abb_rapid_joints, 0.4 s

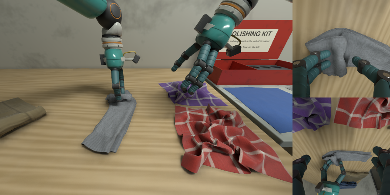R joints 61 49 -39 96 90 -82 -130, 483 -100 945, 0 50 -86, -100 -1 0, 125, tips 0 -72 145, 12 70 147, -12 70 146. L joints 101 32 -107 62 -58 72 -130, 521 98 861, -20 -3 -98, -96 -17 20, 42, tips 0 30 145, 12 -29 147, -12 -29 147. Torso joints 480. Base. Head 0 33. Camera 197 0 1055, 84 0 -54, 0 -100 0
T_ROB_R: MoveAbsJ [61.4,48.6,-39.4,96.1,90.0,-82.3,-129.6], vmax, fine, tool0;
T_ROB_R: g_MoveTo 125.2;
T_ROB_R: Set_thumb [0.0,-71.9,145.2];
T_ROB_R: Set_index [11.5,70.4,146.6];
T_ROB_R: Set_middle [-11.5,70.4,146.3];
T_ROB_L: MoveAbsJ [100.5,32.0,-107.2,61.8,-57.9,71.7,-129.7], vmax, fine, tool0;
T_ROB_L: g_MoveTo 42.4;
T_ROB_L: Set_thumb [0.0,30.4,145.1];
T_ROB_L: Set_index [11.5,-29.3,146.6];
T_ROB_L: Set_middle [-11.5,-29.0,146.6];
Set_torso [480.1];
Set_base [0.0,0.0,0.0];
Set_head [0.0,33.0];

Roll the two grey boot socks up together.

T_ROB_R: g_MoveTo 125.5;
T_ROB_R: Set_thumb [0.0,-72.3,145.1];
T_ROB_R: Set_index [11.5,70.1,146.7];
T_ROB_R: Set_middle [-11.5,70.7,146.2];
T_ROB_L: MoveAbsJ [97.5,27.0,-104.7,47.5,-53.1,82.0,-137.5], vmax, fine, tool0;
T_ROB_L: g_MoveTo 42.6;
T_ROB_L: Set_thumb [0.0,30.7,145.2];
T_ROB_L: Set_index [11.5,-29.2,146.5];
T_ROB_L: Set_middle [-11.5,-28.6,146.6];
